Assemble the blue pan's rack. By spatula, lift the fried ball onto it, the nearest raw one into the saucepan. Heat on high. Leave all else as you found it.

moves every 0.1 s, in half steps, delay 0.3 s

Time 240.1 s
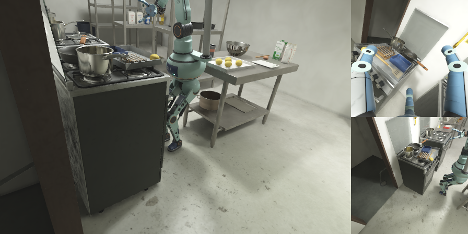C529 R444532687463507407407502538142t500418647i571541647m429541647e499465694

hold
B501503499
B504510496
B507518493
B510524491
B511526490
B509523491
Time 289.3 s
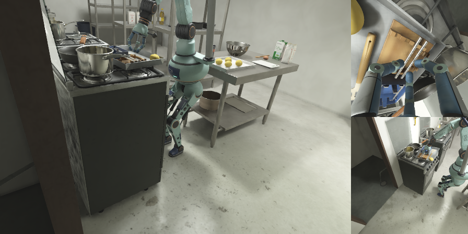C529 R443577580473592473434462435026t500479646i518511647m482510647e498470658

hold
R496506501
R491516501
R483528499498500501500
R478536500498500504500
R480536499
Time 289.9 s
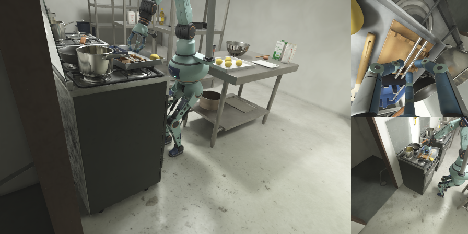C529 R442578580473592473434462435026t500479646i518511647m482510647e497470657

R485530496
R491520497
R496512498
hold
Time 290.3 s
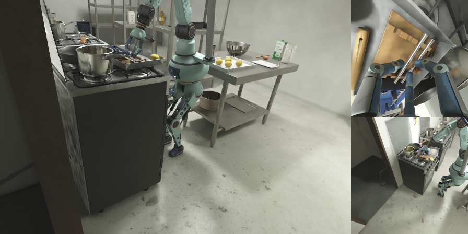C529 R438585580472592472435460435026t500479646i518511647m482510647e493473652

R500502500
hold
Rt500505500i496497500m504498500
hold
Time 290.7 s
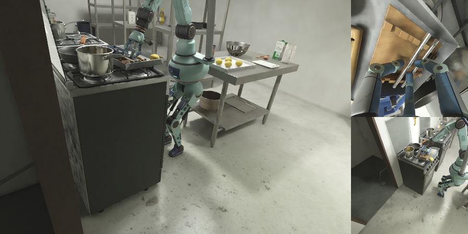C529 R437588579472592472435460435026t500479646i518511647m482510647e492473651

Rt500505500i496497500m504498500
Rt500505500i495497500m504497500
Rt500499500i495498500m504497500
Rt500499500i495497500m505497500
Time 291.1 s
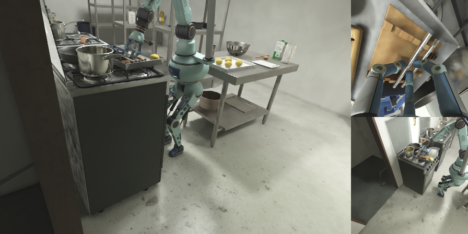C529 R437588580472592472435460435017t500483647i515508647m486508647e492473651

Ri495496499m505497499
Ri495496499m500500499
Ri495496499
Ri495497499
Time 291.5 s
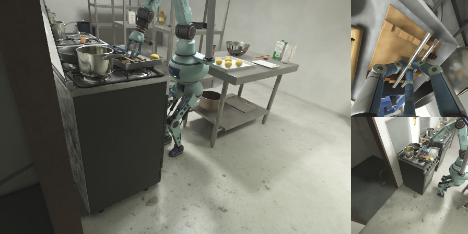C529 R437587580471592472435460435011t500482647i510506647m490506647e492473651

Rt500505498i496497497m505497498
Rt500508496i493495494m509494496
Rt500511495i491493493m512493494
hold
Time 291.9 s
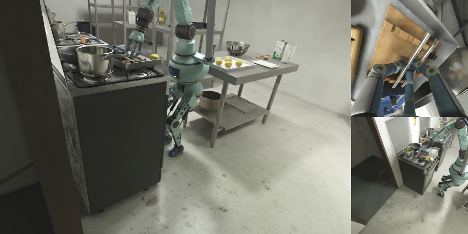C529 R437588580472592472435460435009t500482647i506505647m490506646e492473651

Rm508495495
Rt500509496m508494495
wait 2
R500492500
R498482501
R494468506
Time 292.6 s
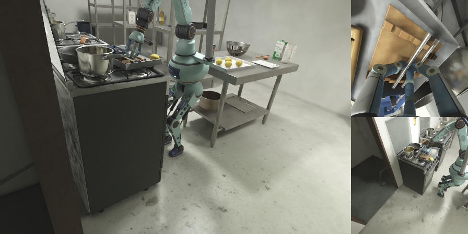C529 R437588580472592472435460435005t500483646i505505646m493505645e492473651

R488454515
R473448525
R456452534
R438470544
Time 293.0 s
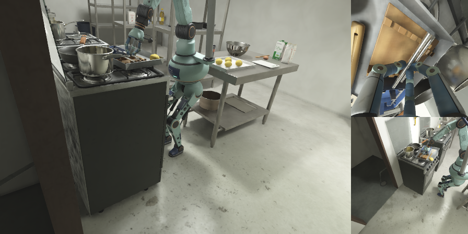C529 R436581581471592472435460435005t500483646i505505646m493505645e494471655

R427488549
R421496550501502502500
R420500553
R422502552
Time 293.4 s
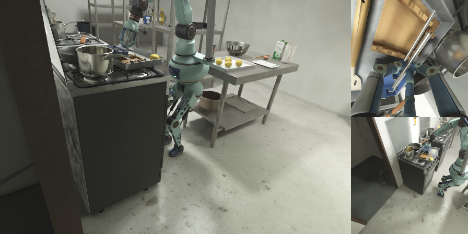C529 R424574590472592472435460435005t500483646i505505646m493505645e493470659

R425506550
R437512542
R450516533
R467514522
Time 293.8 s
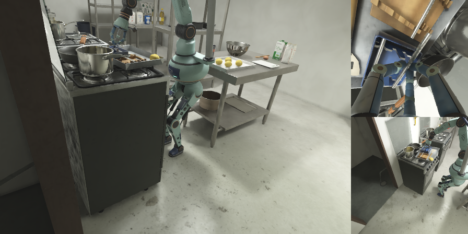C529 R407575601472592472435460436005t500483646i505505646m493505645e487472660

R482508512
R493506507
hold
hold
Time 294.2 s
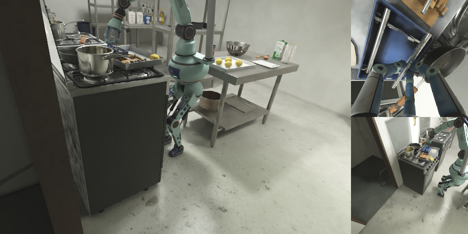C529 R399577606472592472434460436005t500483646i505505646m493505645e482474659

hold
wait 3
R499508498
R499516498502500499500
R499528498
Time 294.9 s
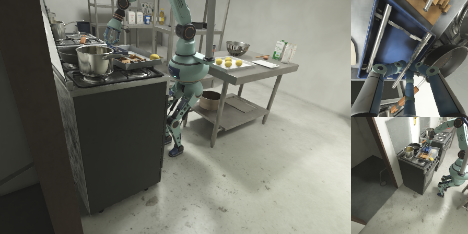C529 R399578607471592472435460436005t500483646i505505646m493505645e482475659

R502536499
R503536501
R501528502
R501520502
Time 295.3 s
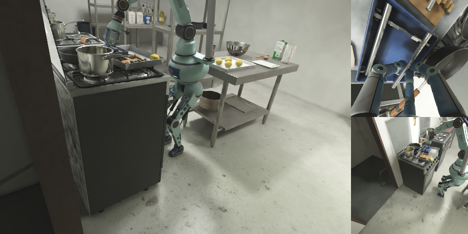C529 R399582606472592473434461435005t500483646i505505646m493505645e479476658

R500512500
R500506500
R500502500
hold
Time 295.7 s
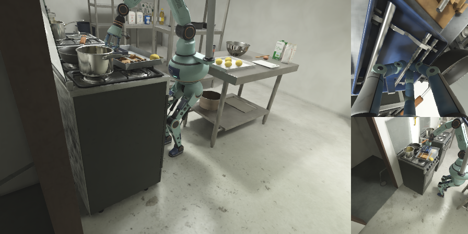C529 R399588607472592473434461435005t500483646i505505646m493505645e478478657

hold
Rt500505498i495497497m504497498
Rt500501500i499500500m501500500
Rt500498500i502501500m498501500
Rt500496500i504502500m496502500
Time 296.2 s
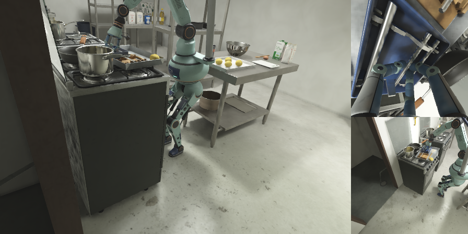C529 R399588606472592473434461435005t500483646i505505646m493505645e477478657

Rt500496499i504502499
Ri504502500m496502500
Rt500501500i507503501m495502501
Rm495502501
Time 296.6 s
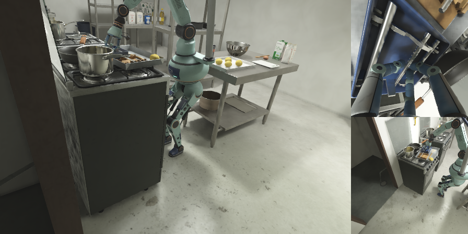C529 R399588606472592473434461435012t500480647i508506646m491506645e477478657

Ri505502501m496502501
Rt500501500i503501500
hold
hold
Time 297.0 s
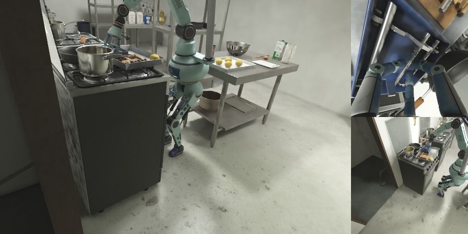C529 R399588606472592473434461435020t500480647i515509647m485509646e477478657

R501494502m499500500
R503484501t500499500i502501500m498501500
R507468500
R513454498
R526444492
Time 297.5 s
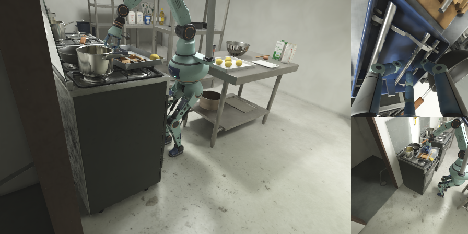C529 R400587607472592473434461435023t500480647i517510646m483510646e478477657

R541442482
R558454471
R569472459
R574492449499500498500
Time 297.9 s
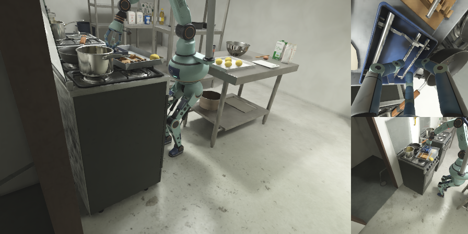C529 R404577605472592473434461436026t500479647i518511646m482510647e486472660

R576504440
R571512434
R571516429
R566518430
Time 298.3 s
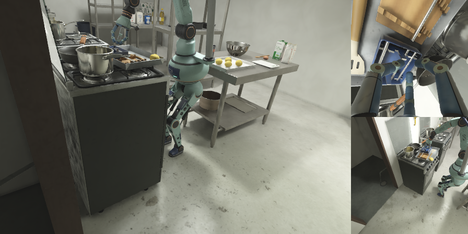C529 R419572596471592473434461436026t500479647i518511646m482511647e494470661

R557516438
R543512452
R526508471
R514504486
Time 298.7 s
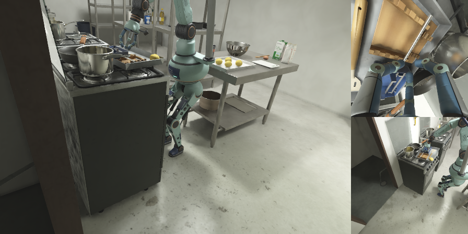C529 R433575581471592473434461436026t500479647i518511646m482511647e495471656

hold
hold
hold
hold
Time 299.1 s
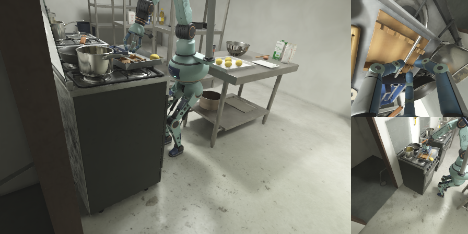C529 R438577576471592473434461436026t500479647i518511646m482511647e495472654

hold
hold
R494508499498498501500
R490516499
R484526501498500501500
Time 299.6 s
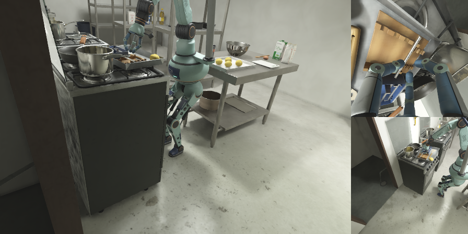C529 R438577576471592473434461436026t500479647i518511646m482511647e495472654

R480536499497500502500
R482536498
R486532497
R492522498498500501500
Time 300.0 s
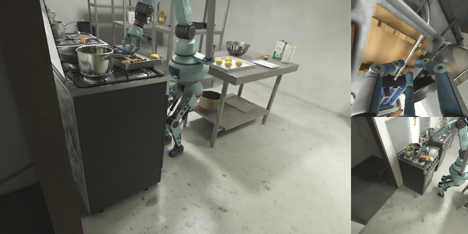C529 R435582575471591471435459436026t500479647i518511646m482511647e492473651

R496512498
R499504498
hold
hold
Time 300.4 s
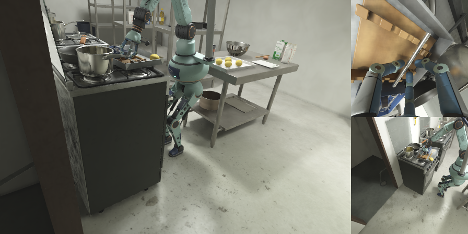C529 R433587575470591470436458436026t500479647i518511646m482511647e490475648

Rt500505500i496497500m504498500
hold
Rt500505500i496497500m504497500
Rt500499500i496498500m504497500
Ri496498500m504497500
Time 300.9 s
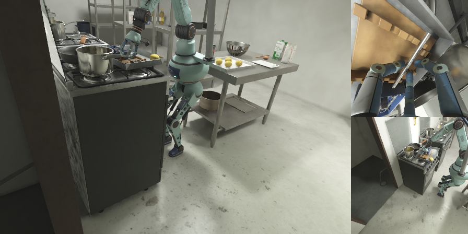C529 R433587575470591470436458436020t500482647i516509647m484509647e490475648

Ri495498500m505497500
Ri495497500m505497500
Ri495497500m505497500
Ri495497500m501499500
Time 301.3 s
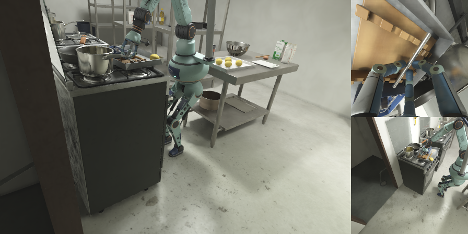C529 R433587575470591470436458436014t500481647i511507647m489506647e490475648

Rt500502499i499499499m502499499
Rt500505498i496497497m505496497
Rt500508496i493495494m510494494
Rt500510496i490493494m511493493
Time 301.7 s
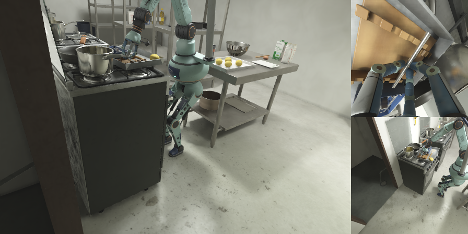C529 R433587575470591470436458436009t500481647i507505647m492505647e490475648

hold
Rm509493494
hold
Ri492494494
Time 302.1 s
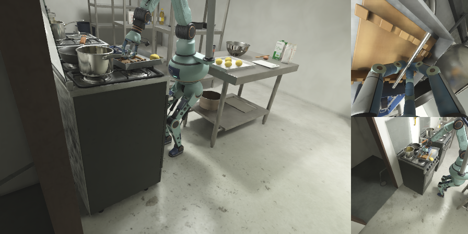C529 R433587575470591470436458436005t500483646i506504646m494504646e490475648

hold
R500494500
R500484500
R496466505
R487452513
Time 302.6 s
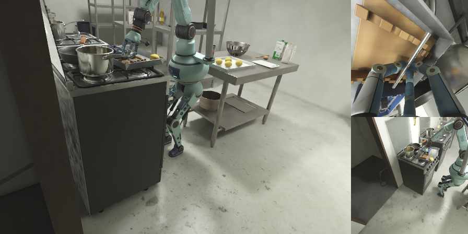C529 R433587575470591470436458436005t500483646i506504646m494504646e490475649

R476448528503500498500
R463452541504500495500
R454472557507500493500
R446486567512500489500
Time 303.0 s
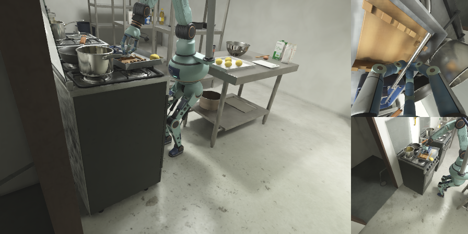C529 R430578578471591471435459436005t500483646i506504645m494504646e492473653

R443496574513500487500
R444500575513500487500
R444504575514500488500
R448508570514502488500
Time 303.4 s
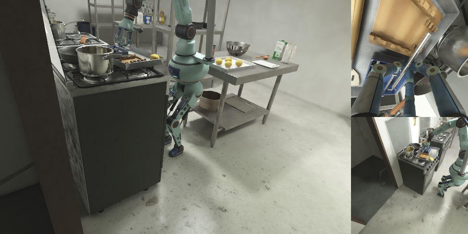C529 R419574592478595477433468433005t500483646i506504645m494504646e489472657

R458514559511502491500
R464516548510500493500
R477514530507500496500
R488510518
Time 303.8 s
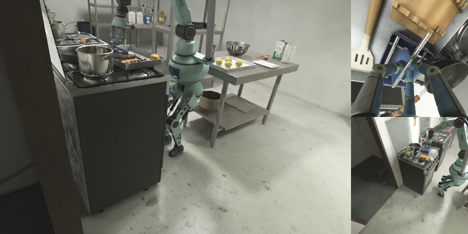C529 R409576607487598485430480431005t500483646i506504645m494504646e483475658

hold
R498502504
hold
hold
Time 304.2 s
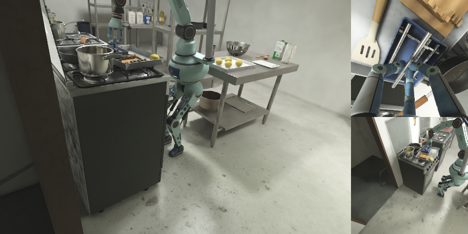C529 R406578612489599488430484431005t500483646i506504645m494504646e480476658

hold
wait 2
R499506498503500498500
R499514498505500497500
R498526497506500494500
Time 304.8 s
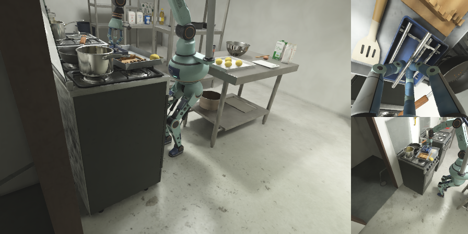C529 R406578612489599488430484431005t500483646i506504645m494504646e480476658

R496534498507498493500
R496534498506498494500
R499530498503500498500
R499518498
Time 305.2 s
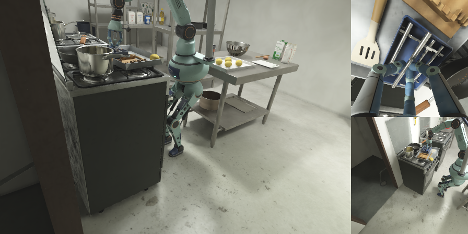C529 R405583612493599492429490430005t500483646i506504645m494504646e476479655

R500510500
R500504500
R500502500
hold
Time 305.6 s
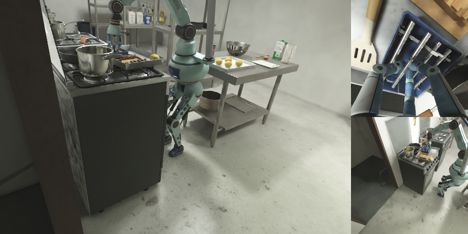C529 R405587612494600494429491430005t500483646i506504645m494504646e473481653

Ri491494495m510494494
Rt500507497i493496496m508495495
Rt500502499i498498499m503498499
Rt500499500i501500500m499500500
Rt500497500i503501500m497501500
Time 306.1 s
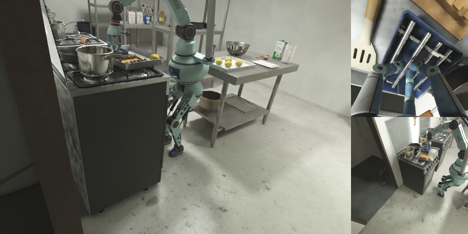C529 R405588612494600494429491430005t500483646i506504646m494504646e473481653

Rt500495500i504502500m495502500
Rt500495500i509505500m490505500
Rt500499500
Rt500503500m495503500
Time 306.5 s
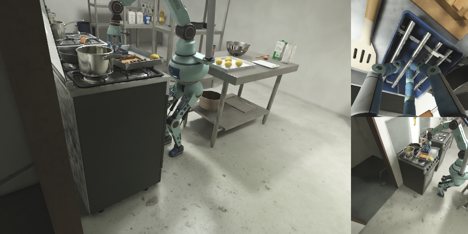C529 R405588612494600494429491430010t500480647i508505646m492505646e473481653

Rt500504500
hold
hold
hold
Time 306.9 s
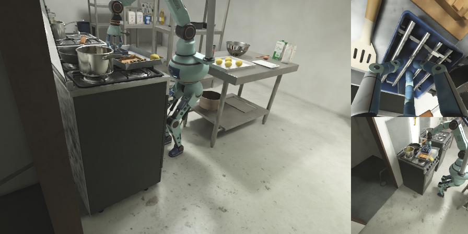C529 R405588612494600494429491430023t500479647i516510646m484510646e473481653

R500492500
R500482500t500494500i506503500m494503500
R502462499t500492500i507503500m493504500
R508446497t500494500
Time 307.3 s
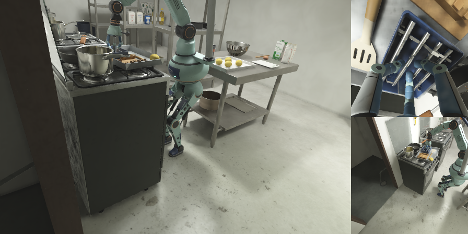C529 R405587612494600494429491430022t500481647i516510646m484510646e474481653

R527446497
R549456498
R570472501502494499500
R585488506502488499500
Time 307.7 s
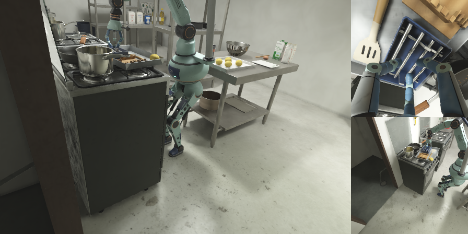C529 R407577611494600494429491430037t500473647i523513646m477513646e478478656

R575504505502472499500
R558510505503456498500
R547516505506444498500
R540516502506438498500
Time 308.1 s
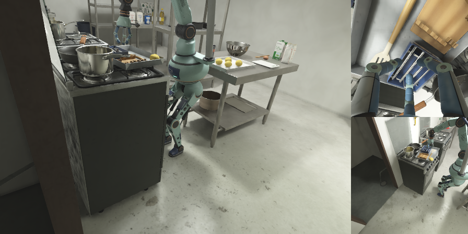C529 R423574612494600494437492423037t500473647i523513646m477513646e489471660

R540518502506436498500
R538518503506438498500
R537516502506438498500
R534514501506442498500
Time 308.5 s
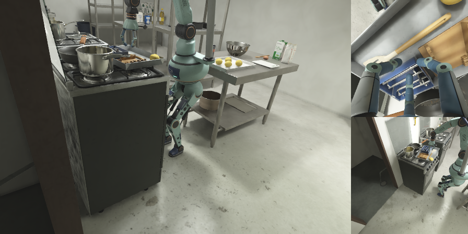C529 R433578613498600496477496403038t500473647i523513646m477513646e493470661

R526512502504456499500
R516508502503472501500
R507504500502486499500
hold
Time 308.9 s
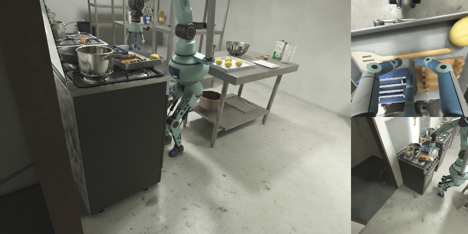C529 R440581613499600500518500402038t500473647i523513646m477513646e494469662

hold
R500500500
hold
hold
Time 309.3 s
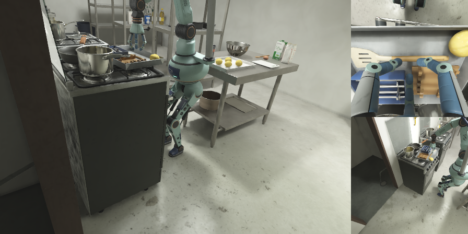C529 R441581613500600500524500403038t500473647i523513646m477513646e494469661

hold
R500508500
R501520502
R501534502
R501544502
R499544503
R499536503
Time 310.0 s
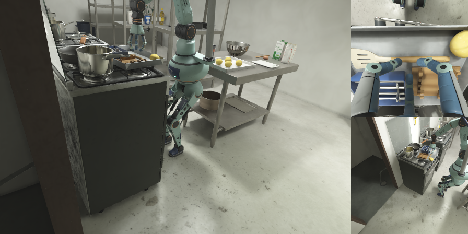C529 R441584613500600500524500403038t500473647i523513646m477513646e493470660

R501524502
R500514500
hold
hold
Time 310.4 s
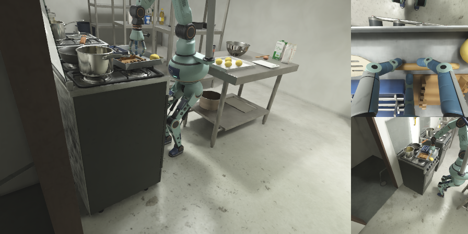C529 R441593614500600500524500403038t500473647i523513646m477513646e489472657

hold
Rt500505500i496498500m504498500
hold
Rt500505500m504498500
Rt500505500i496498500m504498500
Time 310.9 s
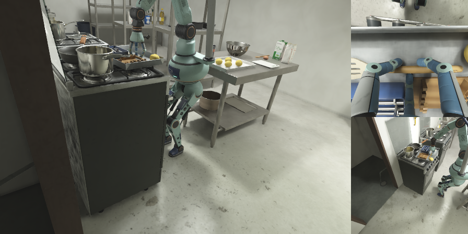C529 R441594614500600500524500403036t500474647i523513646m477513646e489473657

Rt500505500m504498500
Rt500505500i496498500m500499500
Rt500500499i496498500
Rt500499500i496498500
